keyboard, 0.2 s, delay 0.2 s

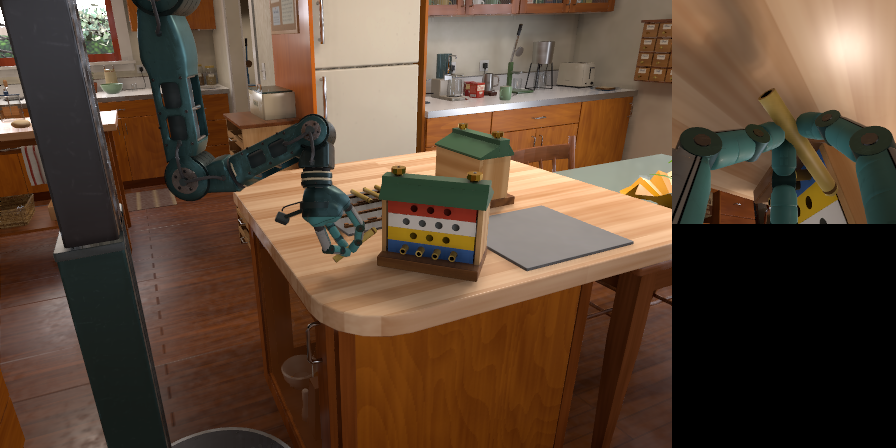R 11 409 899, 39 90 19, 49 -37 79, 8, tips 0 -9 149, 17 10 154, -7 4 149. Base. Camera 1377, -1 37 93, 100 3 0

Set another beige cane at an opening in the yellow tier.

> d34 r5 s18 k6 q12 j6 x8
